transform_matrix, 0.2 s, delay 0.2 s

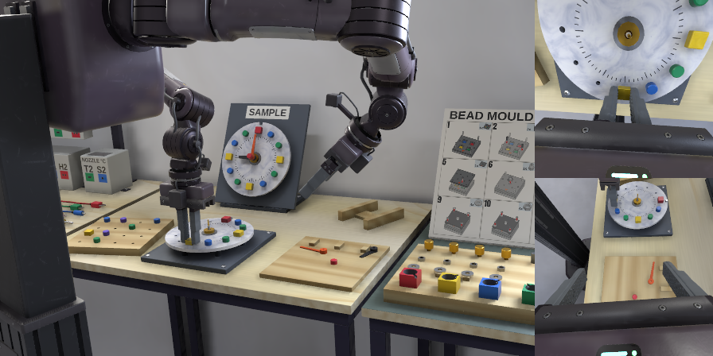R 410 -190 188, -28 64 -72, 92 40 0, 110. L 275 68 56, -5 -1 -100, 32 -95 0, 17. Base. Camera -530 -1083 571, 65 71 -27, 73 -68 -7
right matrix: -0.283 0.918 -0.278 0.410 0.658 0.396 0.640 -0.190 0.698 -0.002 -0.716 0.188; gripper: 0.110
left matrix: 0.947 0.319 -0.047 0.275 0.319 -0.948 -0.014 0.068 -0.049 -0.002 -0.999 0.056; gripper: 0.017
base: 0.000 0.000 0.000

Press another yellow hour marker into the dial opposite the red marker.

right matrix: -0.282 0.918 -0.278 0.410 0.659 0.396 0.639 -0.189 0.697 -0.003 -0.717 0.189
left matrix: 0.948 0.319 -0.005 0.275 0.319 -0.948 0.005 0.067 -0.003 -0.006 -1.000 0.051; gripper: 0.000
